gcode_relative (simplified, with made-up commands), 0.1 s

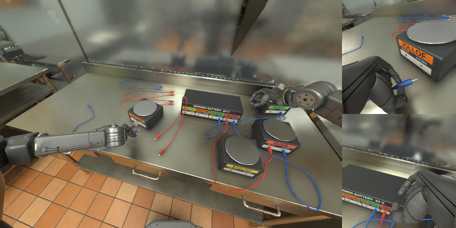R 561 -356 210, 21 51 -84, 94 -34 3, 8, tips 15 24 90, 15 54 92, 6 36 62, -8 34 55, -18 33 50. L 515 191 42, 26 -37 -89, -75 -66 5, 1, tips 14 -28 90, 16 -47 92, 6 -37 55, -8 -35 49, -18 -34 45. Base. Head 0 45. Camera 135 -1 566, 71 0 -71, 0 -100 0

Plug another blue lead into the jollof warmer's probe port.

T1 G91 G1 X0.0 Y0.0 Z0.0 A0.0 B0.0 C0.0 S9.0
T2 G91 G1 X5.2 Y0.4 Z-3.0 A-0.5 B1.0 C3.6 S0.0
